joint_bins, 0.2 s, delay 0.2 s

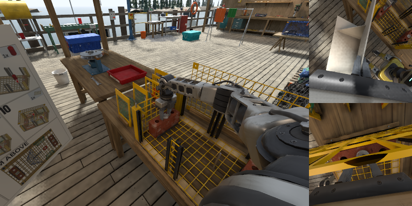R joints 57 53 -62 57 -107 80 1, 501 -465 860, 0 -1 -100, 1 -100 1, 44. L joints 116 43 -65 105 -62 104 18, 362 128 1300, 19 -29 -94, -83 -56 0, 3. Torso joints 468. Base. Head -40 36. Camera 107 -57 1357, 62 -52 -59, -64 -77 0

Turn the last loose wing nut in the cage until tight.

128 126 127 135 126 129 137 103 128 128 128 128 128 128 128 0 128 128 128 128 128 128
